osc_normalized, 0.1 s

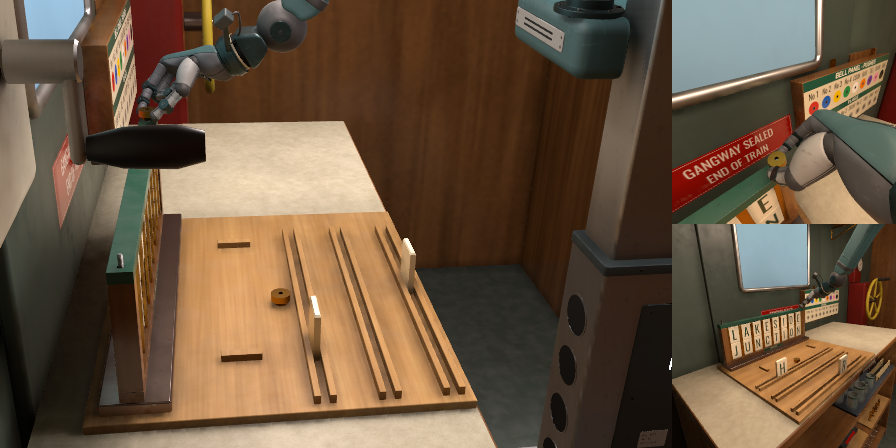R 136 758 206, -45 61 -65, 80 59 0, 10, tips 15 29 124, 15 63 125, 6 44 63. Base. Camera -1088 667 597, 89 -15 -43, -15 -99 3

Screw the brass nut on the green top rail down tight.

[-0.001, 0.006, 0.004, -0.191, -0.180, 0.179, 0.83, -0.005, -0.032, 0.007, -0.006, 0.031, 0.006, 0.000, 0.000, 0.000, 0.000, 0.000, 0.000]
